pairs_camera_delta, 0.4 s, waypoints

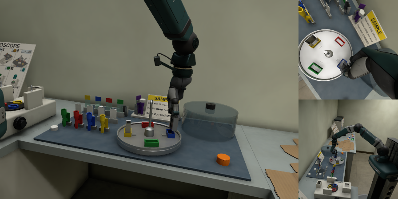R 81 62 675, -2 93 -36, -7 36 93, 0, tips 19 45 117, 20 42 63, 4 46 115. Base. Camera 313, 7 -96 -26

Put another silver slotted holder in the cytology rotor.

position x=-6 y=+9 z=+3 rotation rx=+0.2 ry=+4.7 rz=+0.8 thumb thumb_x=-2 thumb_y=+0 thumb_z=+0 index index_x=+0 index_y=+0 index_z=+0 middle middle_x=+0 middle_y=+0 middle_z=+0 | base forward=+0 left=+0 turn_left=+0.0
